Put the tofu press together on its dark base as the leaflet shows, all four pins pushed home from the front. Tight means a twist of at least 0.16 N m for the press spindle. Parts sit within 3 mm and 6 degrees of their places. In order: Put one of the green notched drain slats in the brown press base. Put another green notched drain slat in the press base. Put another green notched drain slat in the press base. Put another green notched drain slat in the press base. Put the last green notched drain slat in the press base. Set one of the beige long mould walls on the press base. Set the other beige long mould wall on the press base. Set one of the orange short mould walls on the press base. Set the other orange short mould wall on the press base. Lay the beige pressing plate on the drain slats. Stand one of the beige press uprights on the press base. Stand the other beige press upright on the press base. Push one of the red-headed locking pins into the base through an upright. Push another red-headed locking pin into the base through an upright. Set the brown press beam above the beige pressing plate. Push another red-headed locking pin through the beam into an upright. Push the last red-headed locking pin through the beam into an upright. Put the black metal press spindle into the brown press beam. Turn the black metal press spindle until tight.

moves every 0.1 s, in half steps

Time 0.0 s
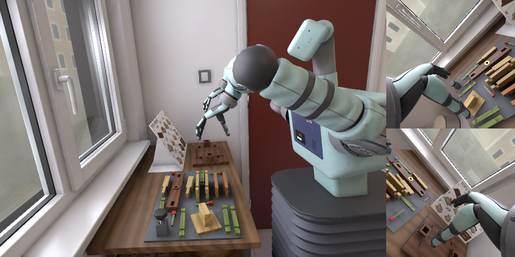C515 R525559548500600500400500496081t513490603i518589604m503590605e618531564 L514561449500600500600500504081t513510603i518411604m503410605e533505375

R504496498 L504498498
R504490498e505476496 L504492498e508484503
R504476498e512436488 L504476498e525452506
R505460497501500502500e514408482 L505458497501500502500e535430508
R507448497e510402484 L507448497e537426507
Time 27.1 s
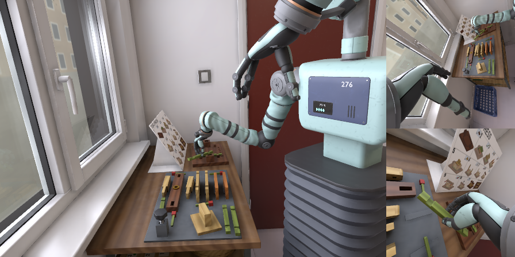C515 R503610531507599490451512586012t513530604i520554605m503556606e580593520 L532515355500600500571500430081t513510603i518411604m503410605e612493315

R528516616499538498500e515486534
R528518616499538498500e510484535
R528522616499538498500e506482536
R527522614499536498500e502480534
R527522611500536500500e497478535
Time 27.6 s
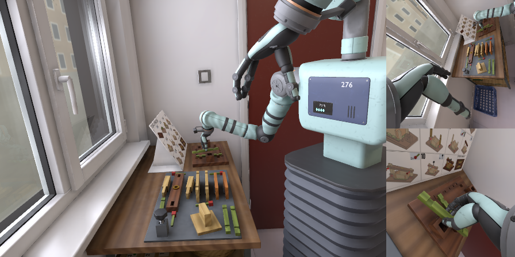C515 R510616563504599485484516597012t513530604i520554605m503556606e583588529 L532515355500600500571500430081t513510603i518411604m503410605e612494315

R525524603500534500500e496476534
R521526578500526500500
R515528552500518500500
R508528527
R503522508503502500500
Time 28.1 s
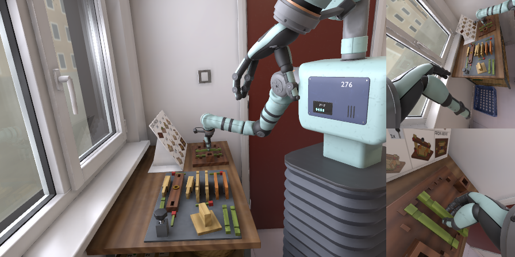C515 R515625581502599483505517598012t513530604i520554605m503556606e581584536 L532515355500600500571500430081t513510603i518411604m503410605e612494315

R503512500
hold
hold
hold
hold
R502500499499502496500
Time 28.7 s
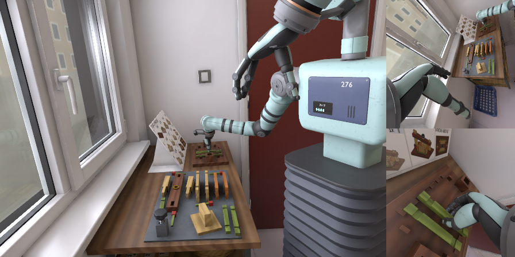C515 R515627581502599484505516599012t513530604i520554605m503556606e582584535 L532515355500600500571500430081t513510603i518411604m503410605e612493315

R502502499498502494500
R502502499
R499502498
hold
hold
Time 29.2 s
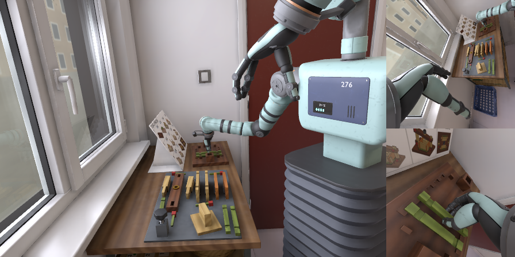C515 R514628581504598483507517598012t513530604i520554605m503556606e580584535 L532515355500600500571500430081t513510603i518411604m503410605e612493315

R502498499500500503500
R503498500501502504500
R502496503
R502496503503500500500
R503498500506498501500
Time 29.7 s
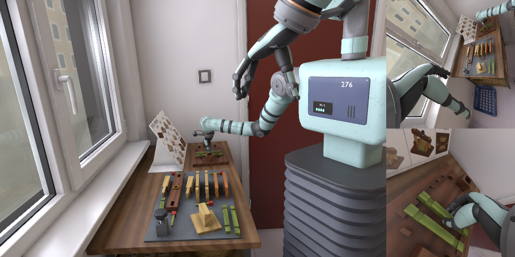C515 R514628582502599484507516598012t513530604i520554605m503556606e581584535 L532515355500600500571500430081t513510603i518411604m503410605e612493315

R502498496508500501500
R502498496511500501500
R502498496513500500500
R503498498513500500500
R503500495511500501500
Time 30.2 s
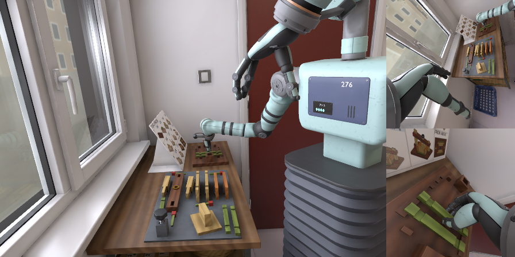C515 R514629581502600494507505600012t513530604i520554605m503556606e583585534 L532515355500600500571500430081t513510603i518411604m503410605e612493315

R503498495511500501500
R502498496508500501500
hold
hold
Rt499496501i500503500m500504500
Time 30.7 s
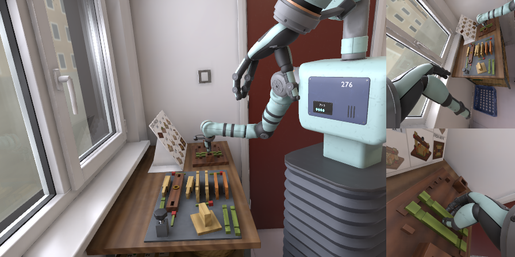C515 R514629581502600500507500600012t513531604i520554605m503556606e584586534 L532515355500600500571500430081t513510603i518411604m503410605e612493315

Rt499493501
Rt499492501i499503500m500504500
Rt499493500i500503499
Rt499493500i500504500m500501500
Ri501503500m500499500
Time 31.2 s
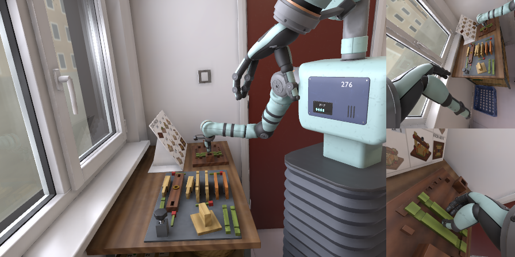C515 R514629581501600500507500600020t512527604i519559604m503561606e584586534 L532515355500600500571500430081t513510603i518411604m503410605e612494315

Rt500495501
Rt500497502
Rt501500502
Rt501501501
Rt501501501
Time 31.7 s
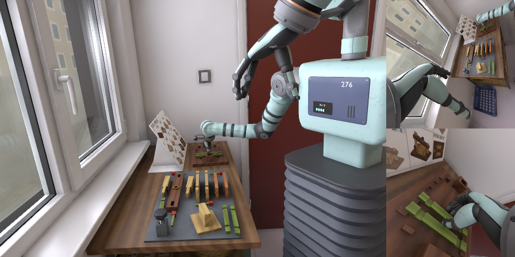C515 R514629581502600500507500600019t512528605i520560605m503559606e584586534 L532515355500600500571500430081t513510603i518411604m503410605e612494315

hold
R503494500t501499500
R503478500t500495500
R502460496500498500500t499496500
R493446478500490500500t499500499i499500500m500501499e500500500
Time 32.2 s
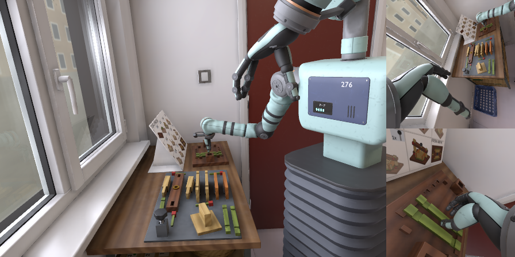C515 R514623580501600500505500600022t513525605i520560605m503559606e584586533 L532515355500600500571500430081t513510603i518411604m503410605e612493315

R484440454500482500500i498500500e499504496
R471456426500472500500e498510484
R462478400499462498500i499499501m501501500e495514478
R458494390497460500500e494514477
R458502390497460500500e491512479
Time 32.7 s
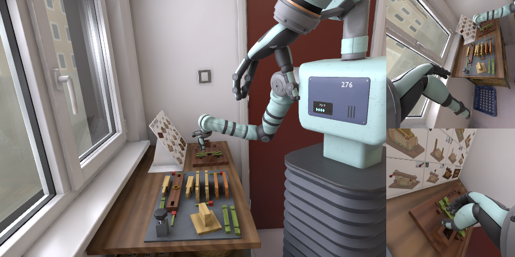C515 R504616556502600500474500597020t512527604i518560605m504561605e583589529 L532515355500600500571500430081t513510603i518411604m503410605e612494315

R456504390497460500500e485508481
R456502390498460501500e481506482
R457502388498458501500e476506483
R457504388497458500500e471504482
R456504390497460500500e464502480
